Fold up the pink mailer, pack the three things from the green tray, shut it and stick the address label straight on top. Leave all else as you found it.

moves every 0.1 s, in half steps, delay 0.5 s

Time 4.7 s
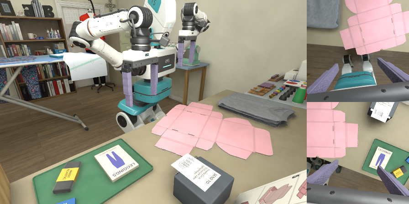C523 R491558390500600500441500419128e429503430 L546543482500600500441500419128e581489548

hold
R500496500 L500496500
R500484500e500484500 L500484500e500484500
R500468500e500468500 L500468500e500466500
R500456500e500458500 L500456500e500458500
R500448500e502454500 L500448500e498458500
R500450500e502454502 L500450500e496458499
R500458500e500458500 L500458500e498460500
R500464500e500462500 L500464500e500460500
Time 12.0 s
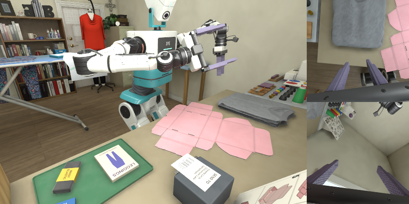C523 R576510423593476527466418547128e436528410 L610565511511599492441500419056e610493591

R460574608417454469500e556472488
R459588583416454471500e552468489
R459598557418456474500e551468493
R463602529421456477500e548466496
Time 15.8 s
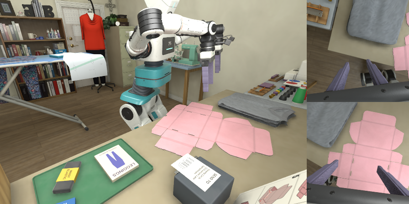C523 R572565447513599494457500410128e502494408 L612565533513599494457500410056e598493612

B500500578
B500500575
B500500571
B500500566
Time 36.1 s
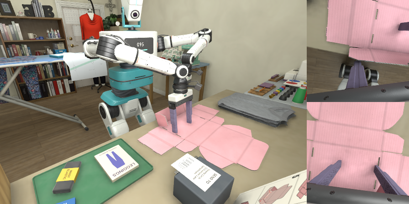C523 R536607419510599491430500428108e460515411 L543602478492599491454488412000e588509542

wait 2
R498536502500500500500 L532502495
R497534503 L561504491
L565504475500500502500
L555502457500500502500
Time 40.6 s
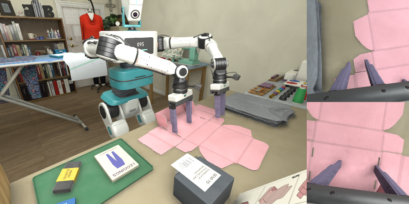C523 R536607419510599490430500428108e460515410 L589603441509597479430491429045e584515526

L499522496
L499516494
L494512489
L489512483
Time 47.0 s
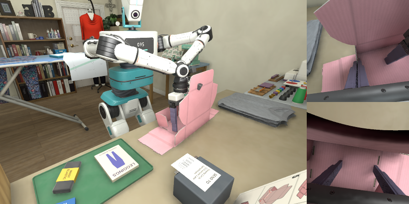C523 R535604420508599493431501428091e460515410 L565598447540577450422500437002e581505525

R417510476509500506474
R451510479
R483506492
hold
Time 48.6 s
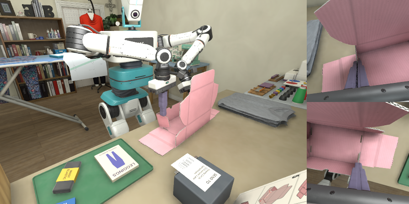C523 R513589417504600505431506427000e437507403 L565598447540578451422500437002e581504525

R499516496500502498500 L508528493492498492500
R493494476504504493500
R488472450508506483500e437494488
R485474429514512462500
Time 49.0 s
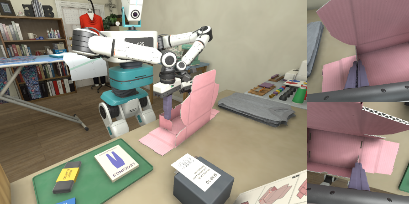C523 R517592414504600505431506427000e441510403 L566598446542574448422500437002e582505525

R480494422518518447500
R483510418521520441500
R495514419521520443500
R514520417512514462500
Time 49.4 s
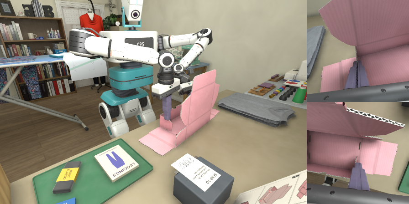C523 R516590410509599507430511429000e439510403 L566599445545569444422500437002e582509524

R536528420504506482500
R560536440
R571544464
R572548508e570514499
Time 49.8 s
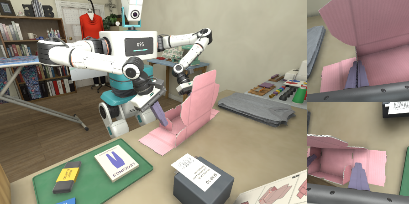C523 R513589393547587516433547442000e412518400 L566599445546569444422500437002e582509524

R560544542
R514528548499498504500
R468512542498496508500
R456502542498494510500
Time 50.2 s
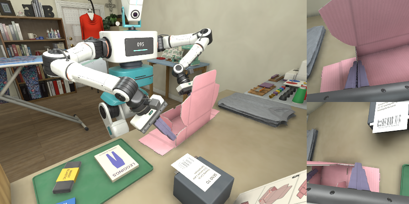C523 R522595378559579517438558447000e414527400 L566599445546569444422500437002e582509524

R468504550497490512500
R489504559497490512500
R506504567497490512500
R521502562489494512500
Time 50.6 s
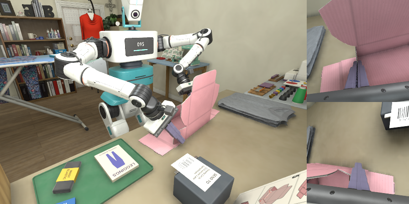C523 R528602386557580517437557446000e423529400 L566599445546569444422500437002e582509524

R532502550479502512500e551456501
R541502538473504510500
R545502526476504509500
R544502514482504506500
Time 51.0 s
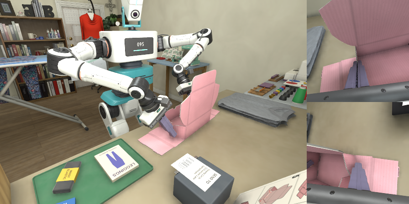C523 R523602398550585518437550441000e418526400 L566599445546569443422500437002e582509524

R542502505489504504500
R538502496
R526498493502500500500
R487478495512502501500
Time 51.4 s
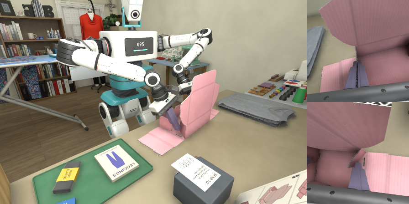C523 R529602407544590506433537435000e428518400 L566599445545569443422500437002e582509524

R454452496520506502500
R449430491523508505500
R459422483525508506500
R452442467527508506500
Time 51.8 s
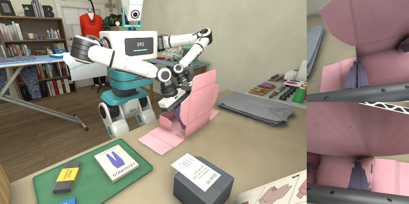C523 R538602409540591496431528434000e440515402 L566599445545569443422500437002e582509524

R435470453527508508500
R424488444525506508500e445510498
R423496442523506505500e451510499
R423500442523508505500 Le496508491
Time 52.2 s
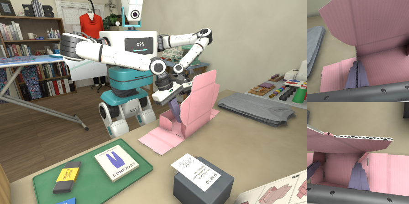C523 R531592408539592505428534440000e432513401 L566599445546569443422500437002e582509524

R425506442523508505500
R430520444522506503500
R438540447520504500500
R451560454517504498500
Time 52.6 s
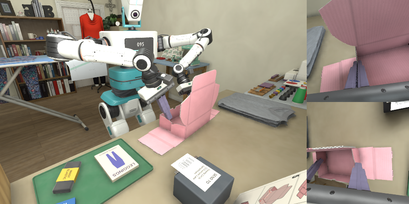C523 R515583398536591523422542453000e420513400 L566599445545569443422500437002e582509524

R463572463511504494500
R482550480
hold
R502502498500500500500
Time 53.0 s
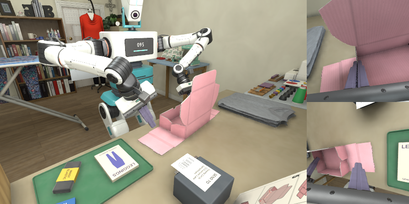C523 R499585385536586536420548465000e412518400 L566599445545569443422500437002e581508524

hold
hold
R502520500 L506528501499498506500
R502538502500502502500e502506500 L506528501494498509500
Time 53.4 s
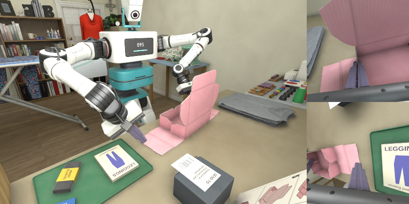C523 R492596379539582542421553470000e411526400 L566599445546569444422500437002e581508524

R499546504 L506528501494498511500
R500540502500502500500 L507528504494500511500e516532528
R500528500 L505528503496500507500e515530524
hold
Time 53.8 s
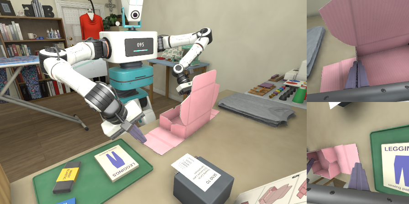C523 R492596379539582542421553470000e411526400 L566599445546569443422500437002e581508524

hold
R500502498
R502502500
R514502511
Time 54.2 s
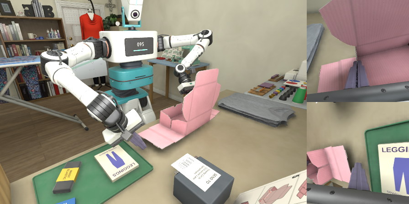C523 R491605380539582541420553471000e411528401 L567599446541568439423490438002e584511529

R526496522
R531472527496496501500
R531446527491490502500
R543434536485484501500 L502528498504498501500
R553438548483480502530 L502528498507500497500
